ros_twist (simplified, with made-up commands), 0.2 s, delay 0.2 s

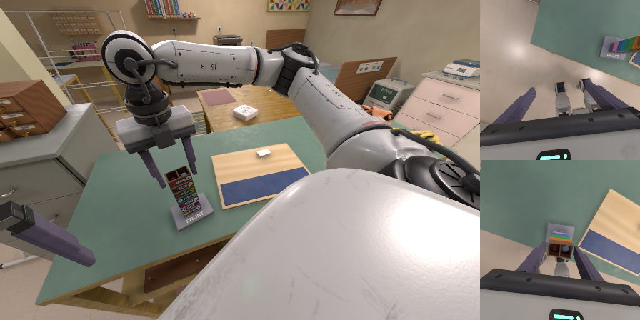R 426 -160 187, 0 0 -100, -27 -96 0, 70. L 350 106 225, 0 0 -100, 0 -100 0, 128. Base. Head -48 43. Camera 125 -62 497, 48 -54 -68, -75 -66 0

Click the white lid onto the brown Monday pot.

right_twist: {linear: {x: -0.004, y: -0.004, z: 0.069}, angular: {x: 0.00, y: 0.00, z: 0.00}}
right_gripper: {position: 0.070}
left_twist: {linear: {x: 0.000, y: 0.000, z: 0.000}, angular: {x: 0.00, y: 0.00, z: 0.00}}
left_gripper: {position: 0.128}
cmd_vel: {linear: {x: 0.000, y: 0.000}, angular: {z: 0.00}}
head: {pan: 0.00, tilt: 0.00}
